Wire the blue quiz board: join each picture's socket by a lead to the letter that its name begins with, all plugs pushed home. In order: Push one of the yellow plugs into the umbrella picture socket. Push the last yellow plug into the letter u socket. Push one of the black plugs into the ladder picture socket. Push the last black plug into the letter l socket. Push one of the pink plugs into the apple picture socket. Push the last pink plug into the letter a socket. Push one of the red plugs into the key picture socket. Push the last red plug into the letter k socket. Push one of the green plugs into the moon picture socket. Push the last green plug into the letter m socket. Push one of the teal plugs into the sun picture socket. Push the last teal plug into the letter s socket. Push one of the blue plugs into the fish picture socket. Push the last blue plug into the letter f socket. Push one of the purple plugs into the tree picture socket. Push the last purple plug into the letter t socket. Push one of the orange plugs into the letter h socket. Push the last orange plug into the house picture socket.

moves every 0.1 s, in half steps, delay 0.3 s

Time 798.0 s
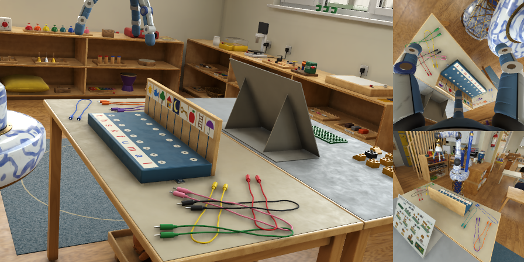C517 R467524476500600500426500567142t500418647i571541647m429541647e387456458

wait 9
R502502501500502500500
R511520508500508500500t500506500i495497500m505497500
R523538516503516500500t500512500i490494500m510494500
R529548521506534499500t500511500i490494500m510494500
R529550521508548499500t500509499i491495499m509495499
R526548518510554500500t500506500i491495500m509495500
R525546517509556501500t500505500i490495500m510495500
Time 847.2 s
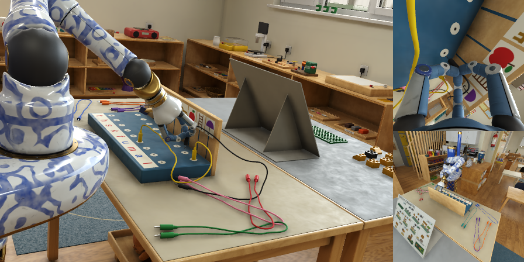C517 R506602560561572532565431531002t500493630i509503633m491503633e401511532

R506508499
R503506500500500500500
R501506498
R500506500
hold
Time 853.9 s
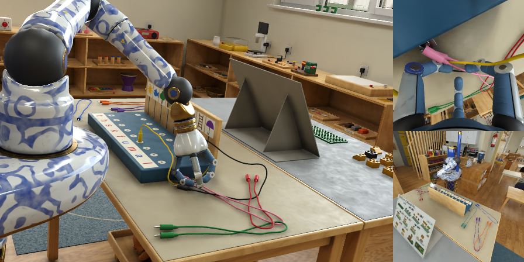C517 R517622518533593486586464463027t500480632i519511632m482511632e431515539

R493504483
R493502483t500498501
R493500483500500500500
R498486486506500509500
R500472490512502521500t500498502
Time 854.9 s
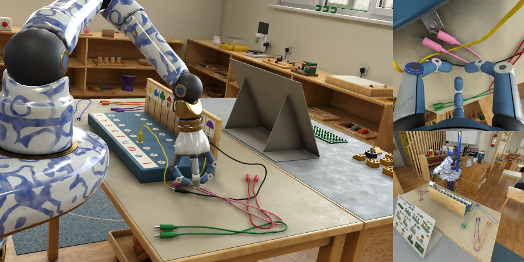C517 R514619512515599496589485457028t500478633i519511632m482511632e441507535

R494488481529510557500e618520446
R490486479528508558500e609534445
R490486479524506553500e595538444
R495490487516504533500e558526462
hold
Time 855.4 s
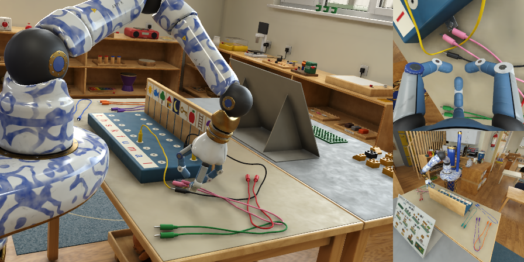C517 R511615508466591524578541453027t500479633i519511632m482511632e473505522

R498500499
hold
hold
hold
hold
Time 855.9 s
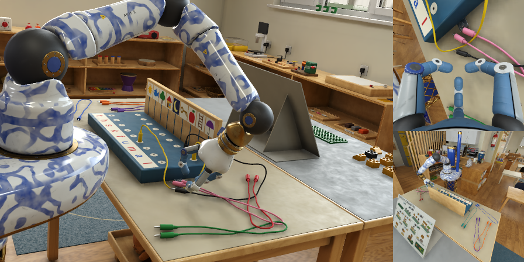C517 R509613506450580533567560456027t500479633i519511632m482511632e486510515

R499510512500484500500
R497520525498466499500
R496524527500456500500
R494526523502454501500
R494528515500466500500
R493528507500484500500e495528514
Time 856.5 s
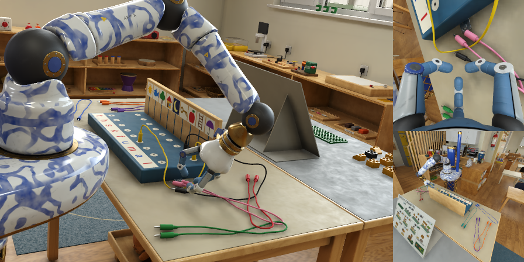C517 R509616509445580524573560468027t500479633i519511632m482511632e485512516

R494522501500494500500
R496516499t500502500i498499500m502499500
R497510500t500505500i496498500m504497500
R497506500
R498504499t500504500i496498500m504498500
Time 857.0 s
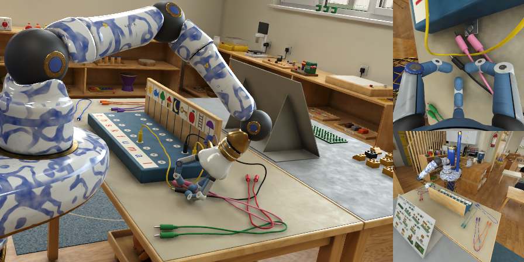C517 R507623512441580512578560484027t500479633i519511632m482511632e484520520

R498504499t500504500i496498501m504498500
R500504500t500504500m504498500
R500504500t500504500i496499500m504498500
R498502499t500504500i495499500m505499500
R498500499t500499500i495499500m504499500
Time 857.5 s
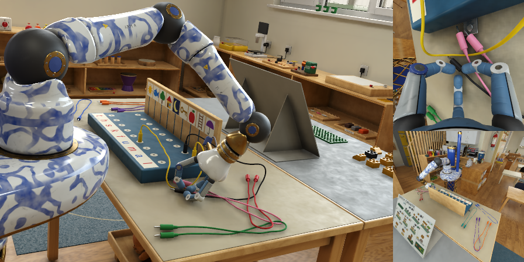C517 R507624512441580512578560484014t500486633i514507632m486507632e485521520

R498494499t500499500i500501500m504498500
R498488499m502499500
R498480499t500503498i497499497m503498497
R500474500t500506497i492496495m506497495
R502470501t500508496i489494493m508496493
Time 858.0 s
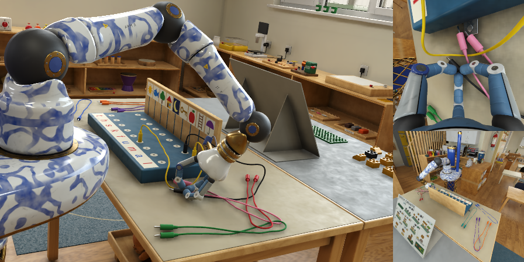C517 R507623512441580512578560484008t500487633i511506633m491505633e484520520

R500472500i490495494
R500482500
Rm509496494
Ri491496494
hold
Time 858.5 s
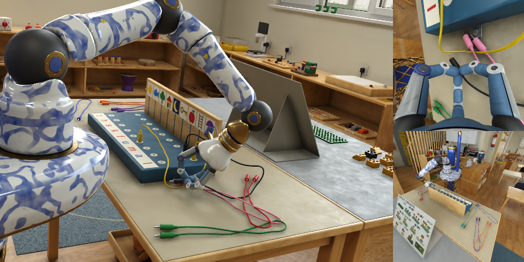C517 R507617512441580512578560484002t500492630i510505632m492503632e483515520

Ri490496494
hold
hold
hold
hold
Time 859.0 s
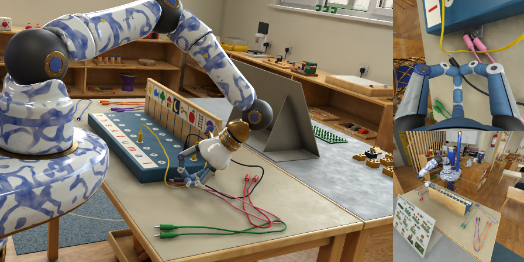C517 R507616512441580512578560484002t500492630i510504632m492503632e483515520

R495474507500500493500
R490446515500500483500e450446516
R482430522500498468500
R480426525498496454500
R478428524496494446500
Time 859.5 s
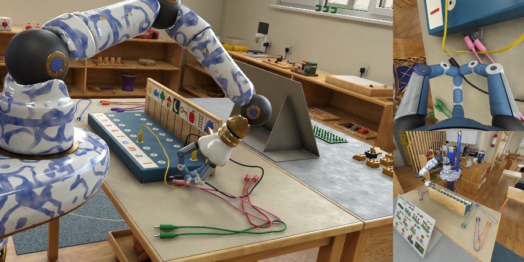C517 R507613513444582512581557484002t500492630i509504632m492503632e481512520

R478434524495494445500
R475442529495494445500e348434487
R471452534493494444500e345456484
R467464540492494445500e343478483
R465480546490496444500
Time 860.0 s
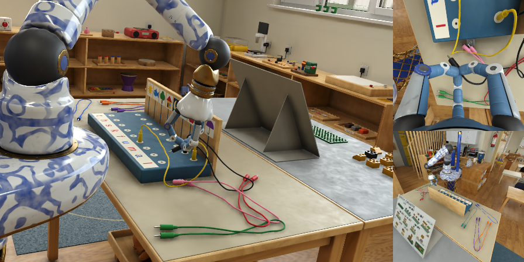C517 R502594519486599509598515487002t500492630i509504633m492503633e450487522

R464502551490496444500
R466522549490494444500
R470544540489494443500
R474560530489496446500
R480560522491498460500
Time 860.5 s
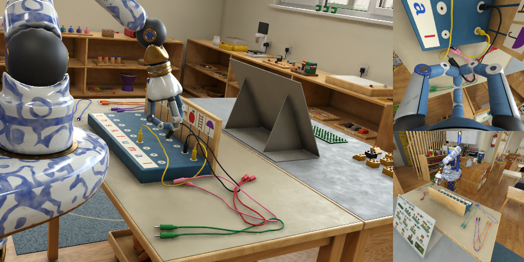C517 R495589530536593502593464492002t500492630i509504633m492503633e409484518

R488550514496498475500
R495530507
R498512503
hold
R500500500
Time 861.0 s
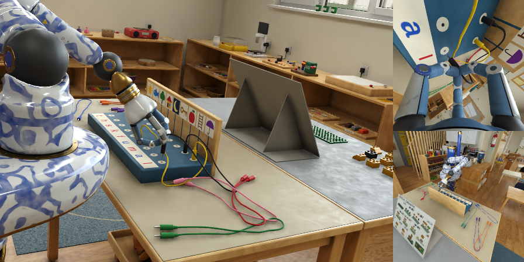C517 R491602536567574497574433498002t500492630i509504633m492503633e381514521

hold
hold
hold
R499504502495496497500e485520497
R496508502492492494500e483530496
R498508503493492495500
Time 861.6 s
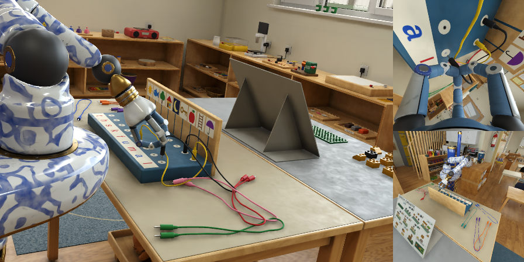C517 R491603537567574498574433498002t500492630i509504633m492503633e380515521

R503508500
R504508498
R503506500
R500506500
R498506499
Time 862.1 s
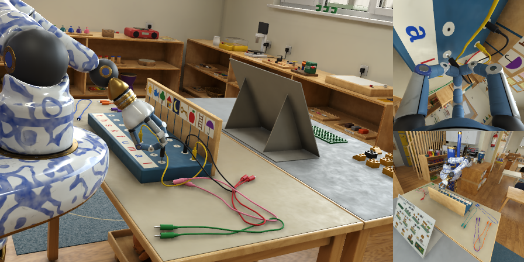C517 R490604537569572497572431505002t500492630i509504633m492503633e379519521

hold
R500502500
hold
hold
R500506500
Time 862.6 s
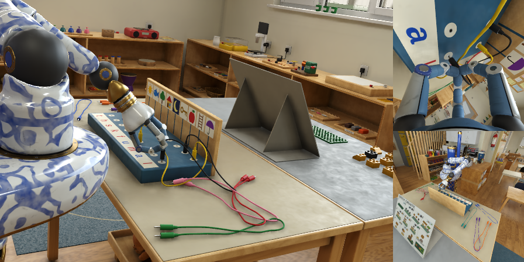C517 R491606537569572498572431505002t500493630i509504633m491503633e379519521

R500510500
R500514500
R500516500
R500516500
R501516498
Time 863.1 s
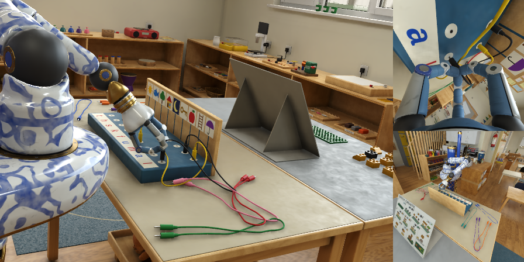C517 R490607537569572498572431505002t500493630i509504633m492503633e380519522

R501516498
R503514500t500503499i491494494m510495493
R501510498
hold
R501510498
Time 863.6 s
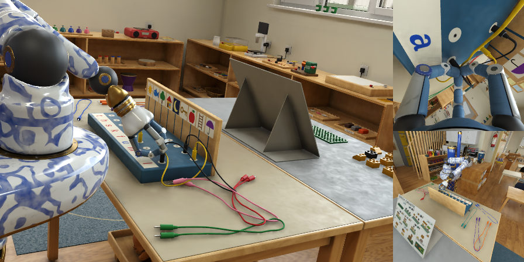C517 R491609537569572498572431505002t500494629i509506632m491504633e380520523

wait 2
R501502498t500498501i495496496m506497495
R501496498500500500500t500490502i503500499m497502498
R498494499t500485504i509504500m491505500
R497492498t500485504i510505501m490507501
R496488499t500491502
R492484501t500497500i503502501m497502501
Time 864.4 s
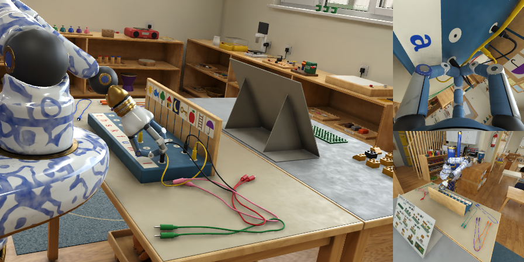C517 R490609537569572498572431505003t500492630i509505632m491504632e380520522

R486474500t500500499
R487464498
R501452491506502509500t500501500e512444489
R521446481512504521500
R541460470519508535500
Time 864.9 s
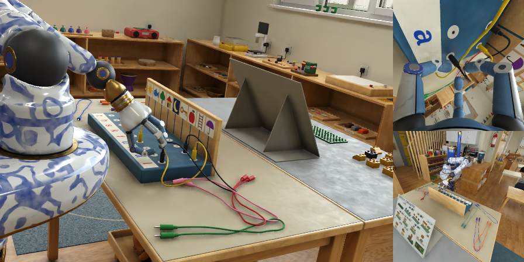C517 R488604537569572498572431505027t500478633i518510633m482511633e377519519

R551476462524512546500e683336494
R554486462524514549500
R550490464523514550500
R547494467522514552500
R547500467518514554500
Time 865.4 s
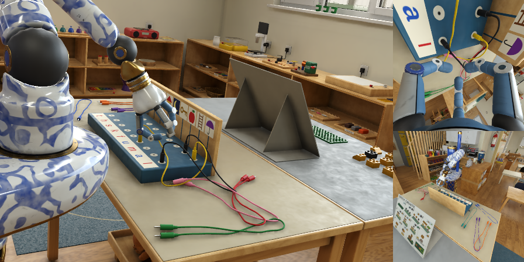C517 R494594531550587505587451492026t500479633i518511633m482511633e402487517

R546508466515514555500
R543516467513516555500e637544518
R539528469510516558500e638564516
R533540474508516559500e640578505
R528554478506514558500e637592496
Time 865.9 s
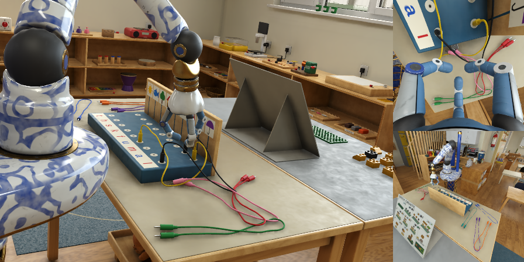C517 R506594523505598519597500474026t500479633i518511633m482510633e441479517

R520562482503514556500
R515564486501510544500
R511558491501506530500
R505536493501504516500
R500514497
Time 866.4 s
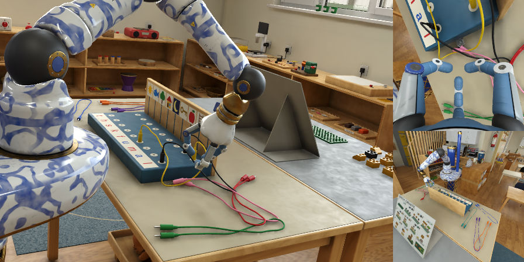C517 R513605517459587528578549462026t500479633i518511633m482510633e477501517

hold
hold
hold
hold
hold
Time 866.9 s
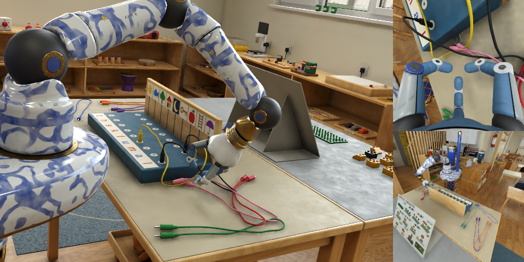C517 R514613515448580530569560460026t500479633i518511633m482510633e487511514

R516502494498510499500
R532504489498522499500
R544506487500534500500
R548508484500542500500e524510480
R546516483500544500500
R539526486500538500500
R524532490501522498500
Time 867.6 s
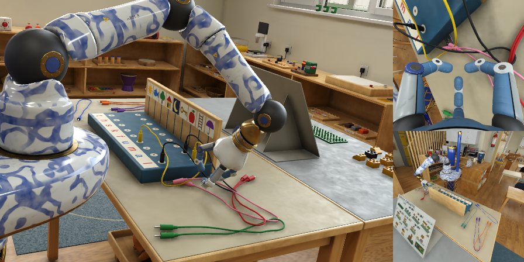C517 R521614514453580537563560450026t500479633i518511633m482510633e490512511

R511534495
R503528500
R500520500500500500500t500503500i498498500m503498500
R500512500t500505500i496497500m505497500
R500506500i496498500
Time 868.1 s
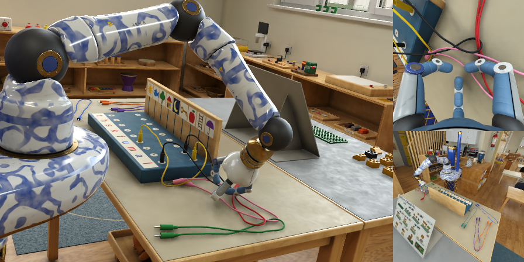C517 R529621511464580548547560435026t500479633i518511633m482510633e496517507

Rt500504500i495498500m505497500
R497504500t500504500i495499500m505497500
Rt500504500i495499500m505497500
R497504500t500504500i495499500m505497500
R497502500t500505500i495499500m505497499
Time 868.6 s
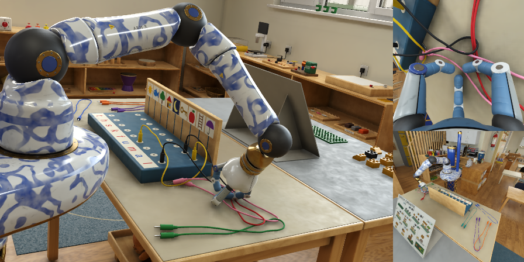C517 R530624511465580548547560435016t500484633i515507633m487508633e497519507

R498498499t500505500i495499500m505497499
R498494499t500505500i495499500m505497500
R498492499t500505500i495499500m504497500
R497492490t500506499i495498499m505497499
R494496477500502500500t500507499i494497499m505496498e502500497
